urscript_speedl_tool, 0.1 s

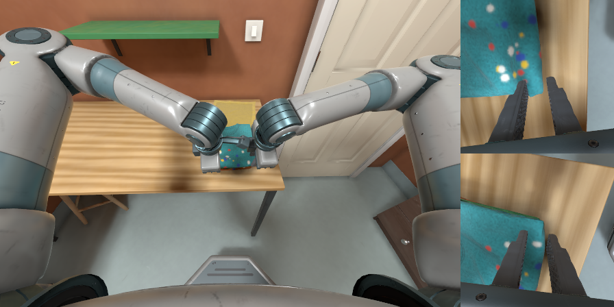R 86 429 348, -3 93 38, 8 38 -92, 28. L -58 432 333, -3 93 36, 8 37 -93, 28. Base. Head 0 49. Camera 519, 0 75 66, 100 0 0

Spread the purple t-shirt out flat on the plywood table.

speedl(in_tool([-0.006, -0.004, -0.063, -0.41, -0.05, 0.01]), a=5) # right
rq_move(199) # right
speedl(in_tool([0.000, 0.001, -0.063, -0.43, 0.07, -0.02]), a=5) # left
rq_move(200) # left
set_base([0.000, 0.000, 0.00])
set_head([0.00, 0.00])
